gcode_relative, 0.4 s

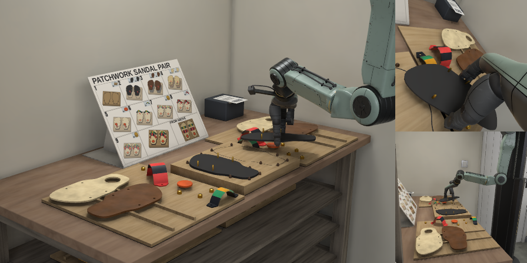R 293 -423 75, -3 0 -100, -13 -99 0, 94, tips 19 1 150, 30 115 152, 8 113 151, -14 51 67. Base. Camera 491 1506 673, 3 -96 -29, -100 -3 1

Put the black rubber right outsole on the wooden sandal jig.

G91 G1 X51.5 Y40.4 Z4.6 A-0.2 B1.0 C-16.2 S79.3
